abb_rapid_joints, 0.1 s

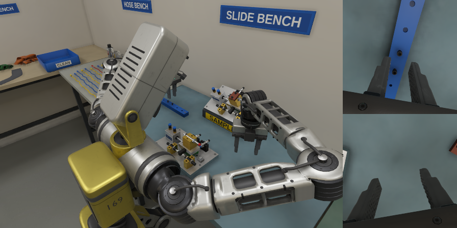R joints 114 43 -101 108 -72 90 28, 409 -162 104, 1 -1 -100, 58 -81 1, 58. L joints 122 54 -124 78 -71 87 109, 494 383 88, -1 0 -100, -100 -2 1, 28. Torso joints 323. Base. Camera -136 -461 659, 49 67 -55, 78 -62 -6
T_ROB_R: MoveAbsJ [113.9,42.8,-100.9,108.3,-72.4,90.2,28.0], vmax, fine, tool0;
T_ROB_R: g_MoveTo 58.1;
T_ROB_L: MoveAbsJ [122.0,54.1,-124.3,78.3,-70.9,87.1,109.3], vmax, fine, tool0;
T_ROB_L: g_MoveTo 27.9;
Set_torso [322.7];
Set_base [0.0,0.0,0.0];

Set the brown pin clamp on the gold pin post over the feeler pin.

T_ROB_R: MoveAbsJ [111.9,47.2,-103.9,102.2,-75.6,89.5,34.9], vmax, fine, tool0;
